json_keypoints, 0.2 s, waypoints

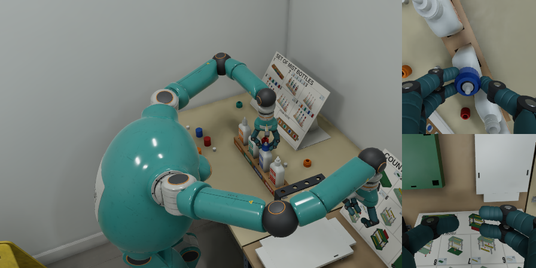R 586 -359 1033, 1 -1 -100, -21 98 -1, 22, tips 0 -20 129, 12 19 131, -12 19 130. L 443 140 935, 0 0 -100, -96 28 0, 24, tips 0 21 145, 12 -20 146, -12 -20 147. Base. Camera 52 -1117 2078, 8 77 -63, 98 -17 -8
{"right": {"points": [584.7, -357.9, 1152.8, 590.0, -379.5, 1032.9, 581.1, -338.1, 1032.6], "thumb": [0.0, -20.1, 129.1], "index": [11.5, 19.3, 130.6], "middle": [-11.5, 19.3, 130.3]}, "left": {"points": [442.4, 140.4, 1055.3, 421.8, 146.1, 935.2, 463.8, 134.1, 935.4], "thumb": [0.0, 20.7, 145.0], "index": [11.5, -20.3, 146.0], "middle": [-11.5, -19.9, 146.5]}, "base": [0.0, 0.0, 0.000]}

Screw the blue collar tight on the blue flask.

{"right": {"points": [584.6, -358.0, 1152.7, 589.9, -379.7, 1032.9, 581.0, -338.2, 1032.6], "thumb": [0.0, -20.7, 129.2], "index": [11.5, 19.1, 130.6], "middle": [-11.5, 18.9, 130.6]}, "left": {"points": [441.6, 140.8, 1055.3, 428.1, 144.5, 935.2, 455.7, 136.7, 935.3], "thumb": [0.0, 12.7, 142.5], "index": [11.5, -14.3, 144.0], "middle": [-11.5, -13.4, 144.5]}, "base": [-0.1, 0.0, 0.000]}
